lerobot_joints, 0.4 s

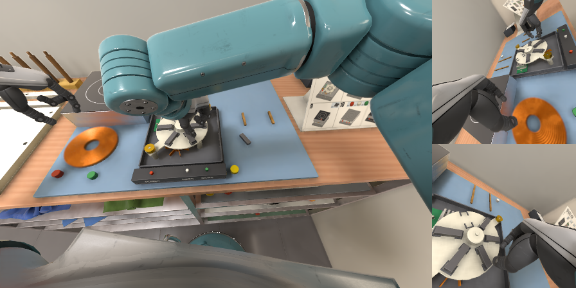R joints 119 -13 -95 95 80 -104 127, 416 92 97, -1 -3 -100, 92 -40 0, 12, tips 15 28 124, 15 66 125, 7 44 74. L joints 147 104 -110 119 103 -82 -15, 383 423 140, 1 0 -100, -83 56 0, 25, tips 15 -19 125, 15 -74 125, 6 -44 74. Torso joints 238. Base. Camera 168 9 391, 57 7 -82, 13 -99 0
{"right_j1.pos": 119.5, "right_j2.pos": -12.6, "right_j3.pos": -95.4, "right_j4.pos": 95.0, "right_j5.pos": 79.7, "right_j6.pos": -104.0, "right_j7.pos": 127.4, "right_grip.pos": 13, "right_thumb_x.pos": 15.2, "right_thumb_y.pos": 28.0, "right_thumb_z.pos": 124.4, "right_index_x.pos": 15.1, "right_index_y.pos": 66.1, "right_index_z.pos": 125.2, "right_middle_x.pos": 6.7, "right_middle_y.pos": 43.8, "right_middle_z.pos": 74.0, "left_j1.pos": 147.1, "left_j2.pos": 104.4, "left_j3.pos": -109.5, "left_j4.pos": 119.0, "left_j5.pos": 103.3, "left_j6.pos": -81.7, "left_j7.pos": -15.3, "left_grip.pos": 26, "left_thumb_x.pos": 14.7, "left_thumb_y.pos": -19.4, "left_thumb_z.pos": 124.5, "left_index_x.pos": 15.1, "left_index_y.pos": -74.4, "left_index_z.pos": 125.4, "left_middle_x.pos": 6.2, "left_middle_y.pos": -43.5, "left_middle_z.pos": 74.4, "t1.pos": 238.1, "forward.pos": 0.0, "left.pos": 0.0, "turn_left.pos": 0.0}

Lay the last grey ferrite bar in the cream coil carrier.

{"right_j1.pos": 119.7, "right_j2.pos": -3.9, "right_j3.pos": -95.1, "right_j4.pos": 105.4, "right_j5.pos": 74.0, "right_j6.pos": -96.6, "right_j7.pos": 113.2, "right_grip.pos": 13, "right_thumb_x.pos": 15.4, "right_thumb_y.pos": 27.8, "right_thumb_z.pos": 124.4, "right_index_x.pos": 15.2, "right_index_y.pos": 66.2, "right_index_z.pos": 125.1, "right_middle_x.pos": 6.6, "right_middle_y.pos": 44.0, "right_middle_z.pos": 74.3, "left_j1.pos": 147.1, "left_j2.pos": 104.4, "left_j3.pos": -109.5, "left_j4.pos": 119.0, "left_j5.pos": 103.3, "left_j6.pos": -81.7, "left_j7.pos": -15.3, "left_grip.pos": 26, "left_thumb_x.pos": 14.7, "left_thumb_y.pos": -19.0, "left_thumb_z.pos": 124.5, "left_index_x.pos": 14.6, "left_index_y.pos": -74.2, "left_index_z.pos": 125.4, "left_middle_x.pos": 6.1, "left_middle_y.pos": -43.6, "left_middle_z.pos": 73.8, "t1.pos": 238.1, "forward.pos": 0.0, "left.pos": 0.0, "turn_left.pos": 0.0}
